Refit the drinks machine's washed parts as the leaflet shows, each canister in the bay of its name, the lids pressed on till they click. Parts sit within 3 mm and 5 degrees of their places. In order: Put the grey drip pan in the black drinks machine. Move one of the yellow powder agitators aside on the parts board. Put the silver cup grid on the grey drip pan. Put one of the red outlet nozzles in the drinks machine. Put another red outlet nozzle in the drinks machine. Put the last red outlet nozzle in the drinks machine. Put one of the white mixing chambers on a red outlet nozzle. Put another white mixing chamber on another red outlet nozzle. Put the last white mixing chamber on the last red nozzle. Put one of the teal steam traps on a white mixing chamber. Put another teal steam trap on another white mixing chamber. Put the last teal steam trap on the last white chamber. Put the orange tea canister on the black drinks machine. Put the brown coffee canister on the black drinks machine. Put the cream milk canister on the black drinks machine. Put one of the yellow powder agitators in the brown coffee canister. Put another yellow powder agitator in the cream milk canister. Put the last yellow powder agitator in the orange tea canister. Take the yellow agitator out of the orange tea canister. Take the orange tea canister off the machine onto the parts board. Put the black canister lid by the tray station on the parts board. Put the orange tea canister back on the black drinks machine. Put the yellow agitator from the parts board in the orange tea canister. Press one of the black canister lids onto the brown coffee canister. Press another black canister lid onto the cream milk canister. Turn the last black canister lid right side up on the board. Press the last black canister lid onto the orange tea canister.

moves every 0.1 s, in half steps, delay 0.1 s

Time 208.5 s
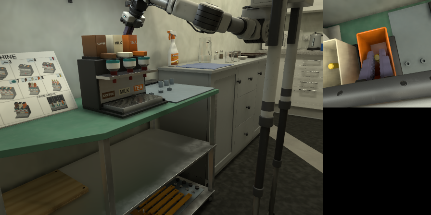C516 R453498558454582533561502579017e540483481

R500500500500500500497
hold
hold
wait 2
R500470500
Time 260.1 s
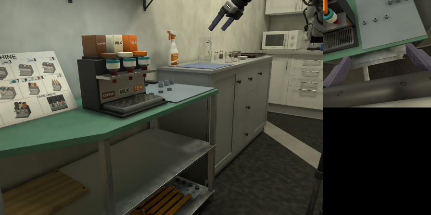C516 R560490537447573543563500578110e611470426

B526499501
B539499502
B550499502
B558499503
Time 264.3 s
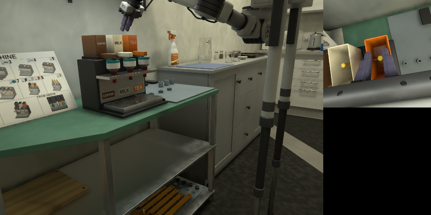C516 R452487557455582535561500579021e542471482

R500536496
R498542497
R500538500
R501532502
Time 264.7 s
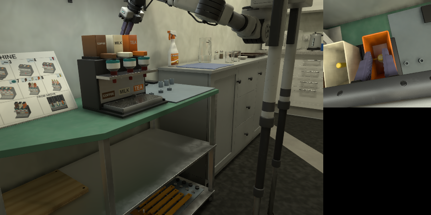C516 R452494557455582535561500579021e542474480

R500528500
R500516500
R502510499499500498500
R500510500499500498479
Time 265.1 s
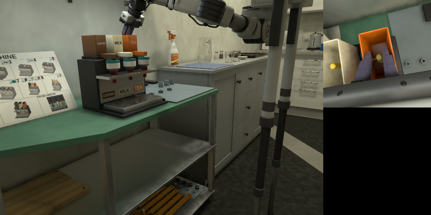C516 R452497557455582535562501579022e542477479

R500508500
hold
hold
hold
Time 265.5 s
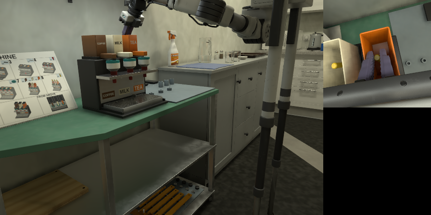C516 R452497557455582535562501579012e542476479

hold
hold
hold
R497490499
R497472499
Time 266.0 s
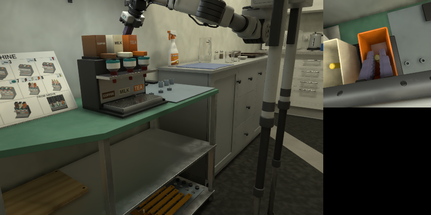C516 R452497557455582535562500579011e542477479

R498452501
R502446499
R503442496502500503500
R504444495507500508500
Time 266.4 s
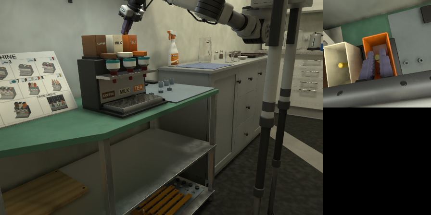C516 R452489557455583535562500579011e542472481

R508452493511500512500
R511460491513500515500
R510464490515500519500
R511466491515500519500
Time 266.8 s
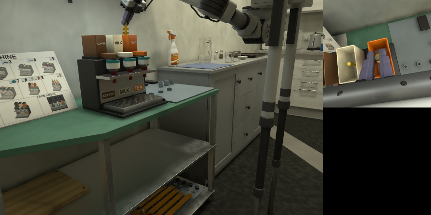C516 R454478555448575541562500579011e547472476

R511468491514500517500
R509470492512500514500
R506482494507500508500
R502494499502500503500
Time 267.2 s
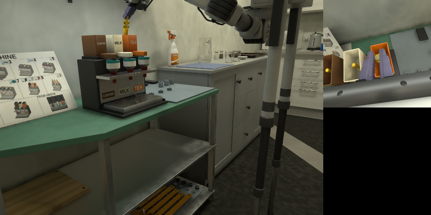C516 R456472554440565547561500579011e550475472

hold
hold
R500488500
R505480504
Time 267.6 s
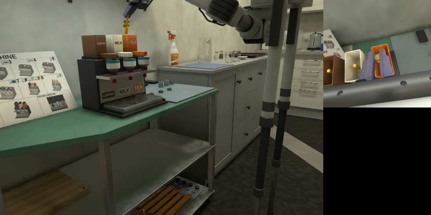C516 R456472554439564547561500579011e551475472

R524488530499502498500
R543506556498502497500
R557526573496502497500
R560542579498502497500
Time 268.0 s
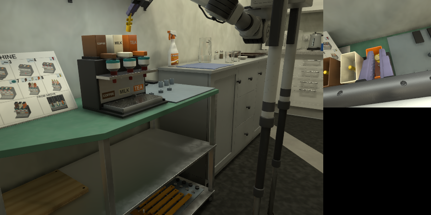C516 R462470561440565547562500578011e550472473

R560552579498502497500
R557556578497502495500
R551564575497502495500
R543570572497502495500
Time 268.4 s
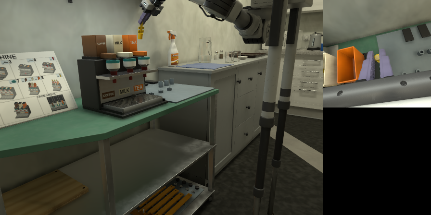C516 R474482578443568546563500578011e548470476

R525582566494502494500
R509590557494502494500
R490598547496500493500
R478600538495500491500
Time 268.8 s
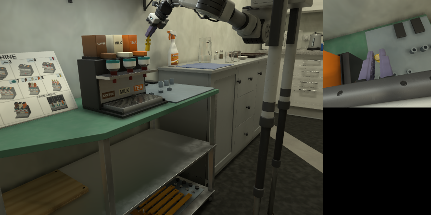C516 R478499591446571545564500577011e540473483

R470602533492500491500
R469602531490498490500
R468602534490498490500
R468600534492498491500
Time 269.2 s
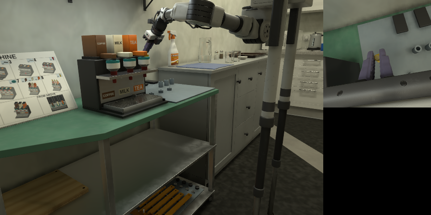C516 R472521598451578540563500578011e531480493

R470600533493498492500
R472598532494498494500
R480584525497498495500
R486564517
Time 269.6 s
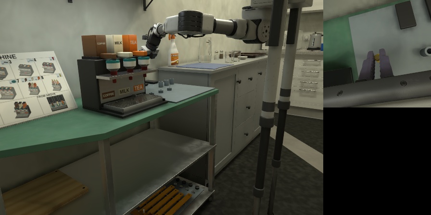C516 R465542605455582535562500578011e525489502

R494534506
R498512501
hold
hold
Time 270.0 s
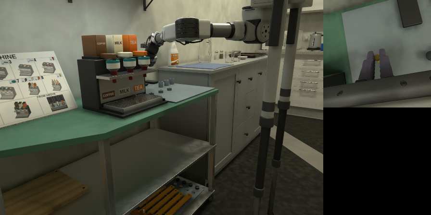C516 R464548606456582535562500579011e524492503

R499514503499500498500
R499530503
R501534502
R500528500
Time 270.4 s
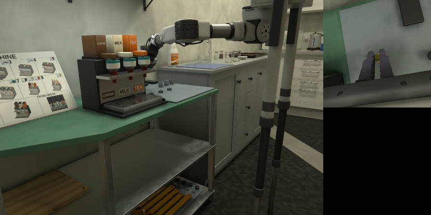C516 R464553607456583535562499579011e524494504

R500514500
hold
hold
R500506500497500499515
hold
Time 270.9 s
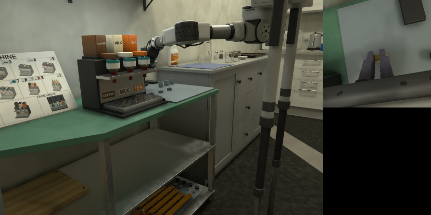C516 R464554607456583535562500579011e524495504

hold
R501506497
R499504498
hold
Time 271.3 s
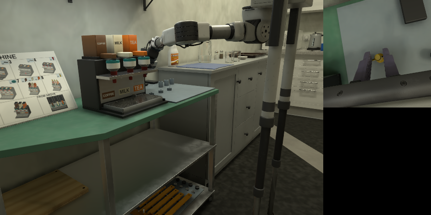C516 R464555607456583534562500579026e524495504

hold
hold
R500472500
R499442498
R501420493
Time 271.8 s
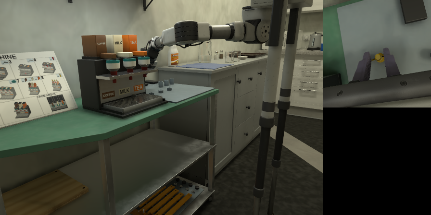C516 R464553607456583534562500579026e524494504

R503414485500500500491
R502408476
R504404470
R504400466
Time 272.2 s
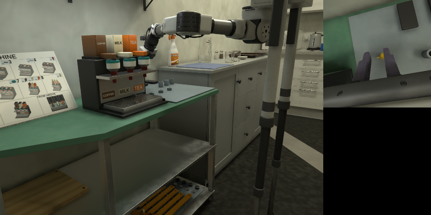C516 R464535604456583534562500579025e526485501

R502400462500498500500
R497402458
R495404455
R492408449
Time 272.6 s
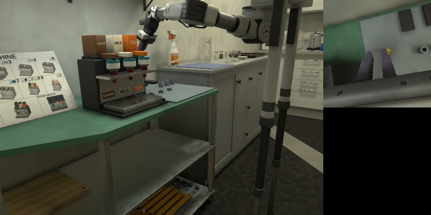C516 R465514596456583534561500579017e530475496

R488412442
R483420434
R479430425501500502500
R471448415
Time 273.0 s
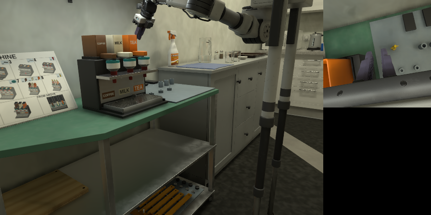C516 R463494582456583534561500579017e537468488

R466466411
R469486421
R476496440
R487500468
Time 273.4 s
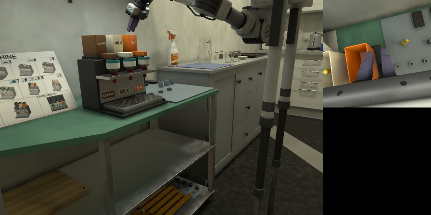C516 R457488567455582535561500579017e541469483

R493500488
hold
R500502500
R501504502
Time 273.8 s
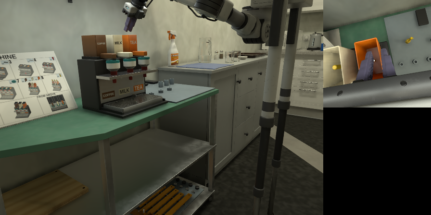C516 R456488562455582535561500579017e542470482

R500512500
R500522500
R500532500
R501534502
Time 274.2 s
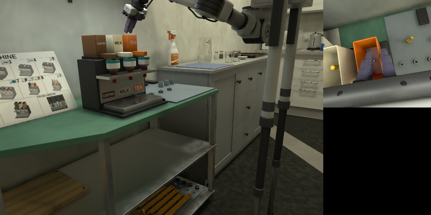C516 R456491562455582534561500579017e542472481

R501534502
R500530500
R500518500
hold
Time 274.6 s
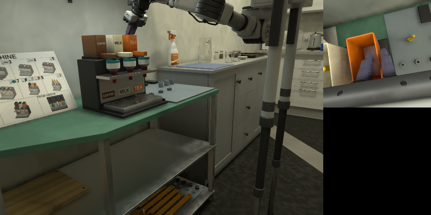C516 R456497562455582534561500579017e542474480

hold
R500500500500500500483
hold
hold
hold
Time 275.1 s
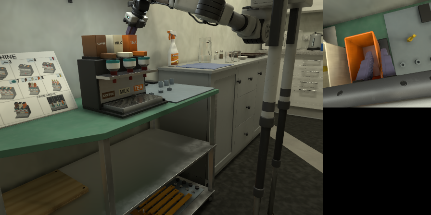C516 R456498562455582535561500579005e542475480

hold
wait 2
R499488498
R499476498
R499462498
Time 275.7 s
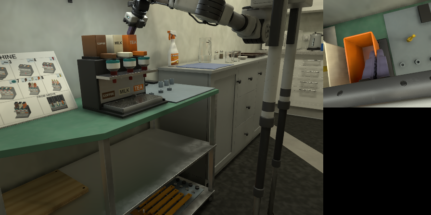C516 R456497563455582535561500579003e542474480

R504460500498500501500
R537468500500512500500
R574480502500524500500
R598494500500532500500
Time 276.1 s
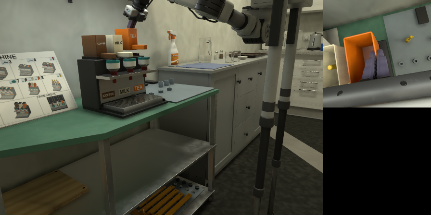C516 R458490563456582536564500577003e543471480

R608508501500538500500
R612518499500540500500
R614522498499538498500
R615522500499538498500
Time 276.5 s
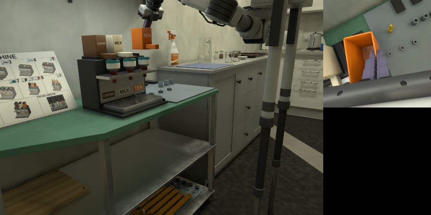C516 R482492563467582547583501556003e553479469

R614524503501540497500
R612528504502540499500
R609532506500540500500
R604536510500540500500
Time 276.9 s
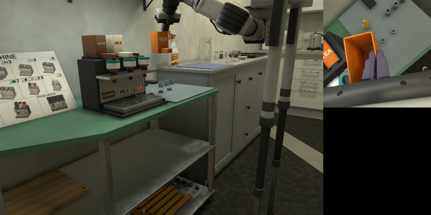C516 R506497563481582554595500532003e560489463

R598540519499540498500
R586550527499540498500
R576560538499540498500
R564568549500538500500
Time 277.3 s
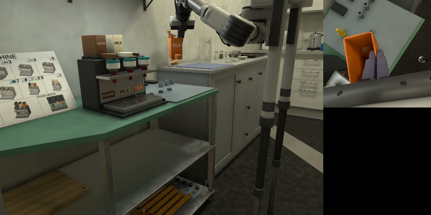C516 R525507568498583556600500504003e561499462

R556572556500538500500
R550572561500538500500
R545572564500538500500
R541572564500538500500
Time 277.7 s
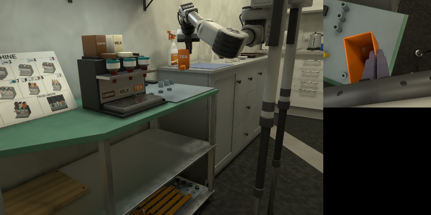C516 R536522580513583555597500477003e552508470

R538574564500538500500
R536574565502538499500
R535570563502536499500
R529560552501530502500
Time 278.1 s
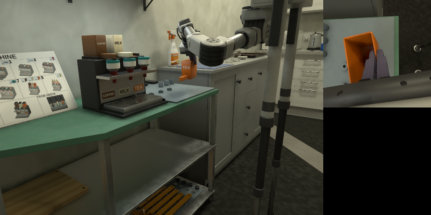C516 R544538594529582549587499450003e541516482

R522546540499524503500
R512524521
R504506507500504500500
hold
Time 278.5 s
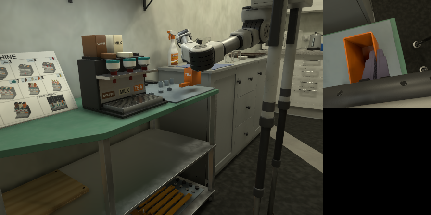C516 R547546601535583544579500439003e537518488

hold
R501512497
R503526496
R501530497
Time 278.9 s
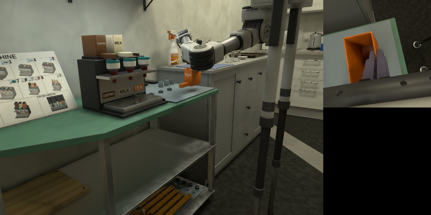C516 R547547601535583544579500439003e537519488

R499526498
R499514498
R500504500
hold
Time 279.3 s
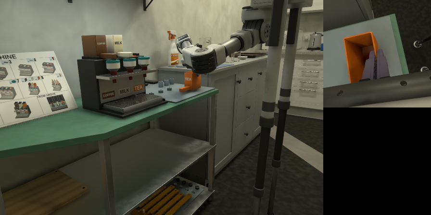C516 R547552600535583545579500439003e539522487

R500500500
hold
R500502500
R500504500
hold
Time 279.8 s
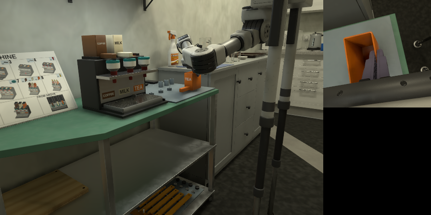C516 R548553600535583544579500439003e539522487

hold
hold
R500502500
R500506500
hold
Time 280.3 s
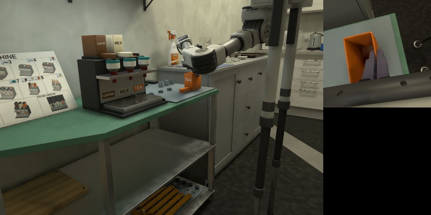C516 R548554601535583544579500439003e539522487

hold
hold
R500502500
R500504500
hold
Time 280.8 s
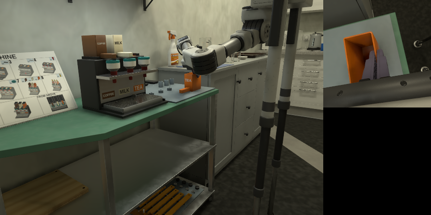C516 R548555600535583544579500439003e539522487

hold
R500500500
hold
hold
R500502500
R500506500
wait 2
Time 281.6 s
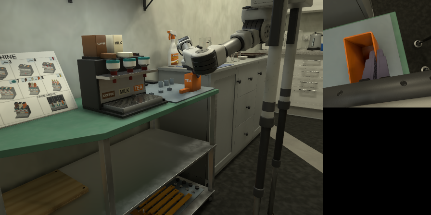C516 R548555600534583544579500439003e539522487

R500506500501500497512
hold
hold
hold
hold
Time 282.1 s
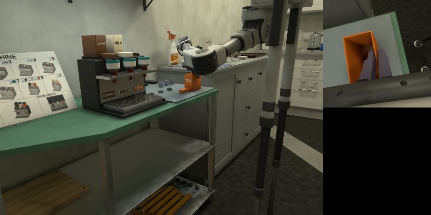C516 R548556600535583544579500439015e539523487

R500498500
hold
hold
hold
R500470500
